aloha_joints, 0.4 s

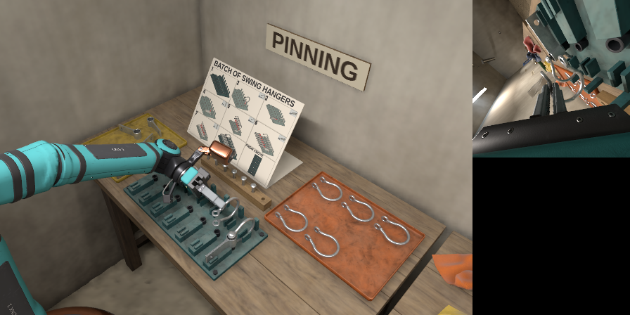R joints -22 -1 124 -75 84 57, 614 -9 114, 31 -91 -27, 32 37 -87, 8. Base. Camera 258 -609 900, 42 62 -66, 83 -56 0
[-0.382, -0.020, 2.162, -1.310, 1.469, 0.999, 0.07, 0.000, 0.000, 0.000]

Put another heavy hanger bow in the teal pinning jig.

[-0.379, -0.019, 2.163, -1.312, 1.466, 1.000, 0.00, 0.000, 0.000, 0.000]
